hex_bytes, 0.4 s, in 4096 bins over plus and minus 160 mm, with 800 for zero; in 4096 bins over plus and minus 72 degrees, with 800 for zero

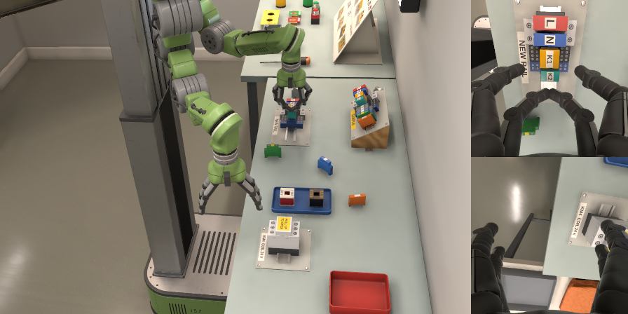R -81 997 1082, 0 100 0, 100 0 4, 126, tips 18 -74 147, 18 74 147, -18 74 147, -18 -74 147. L 117 1046 1602, 1 100 9, 99 0 -14, 63, tips 18 39 147, 18 -40 147, -18 -5 146, -18 5 146. Base. Camera 1142, -4 62 79, 100 7 0

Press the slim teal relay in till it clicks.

8077FD7FC8008008000008008008008008008008008008008008008008E47F885D8007908007F4800800800800800800800800800800800800800800800
